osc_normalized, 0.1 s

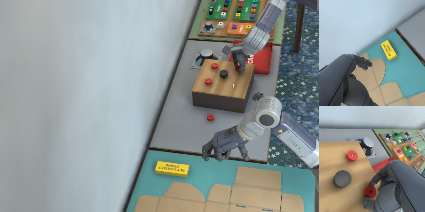R 491 -154 98, 0 0 -100, 45 -89 0, 14, tips 15 27 124, 15 68 126, 7 43 74, -10 40 66, -21 39 59. L 501 359 163, 0 0 -100, -100 0 0, 96, tips 15 12 123, 23 -106 124, 6 -106 125, -10 -40 66, -21 -39 60. Base. Camera 424 1342 1288, 19 -71 -67, -98 -17 -10

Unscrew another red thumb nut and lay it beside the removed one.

[-0.002, 0.002, 0.001, -0.007, -0.007, 0.222, 0.79, -0.006, -0.014, 0.000, 0.000, -0.013, -0.005, 0.000, 0.000, 0.000, 0.000, 0.000, 0.000, 0.000, 0.000, 0.000, 0.000, 0.000, 0.000, 0.000, 0.000, 0.000, -1.00, 0.000, 0.000, 0.000, 0.000, 0.000, 0.000, 0.000, 0.000, 0.000, 0.000, 0.000, 0.000, 0.000, 0.000, 0.000, 0.000, 0.000, 0.000]
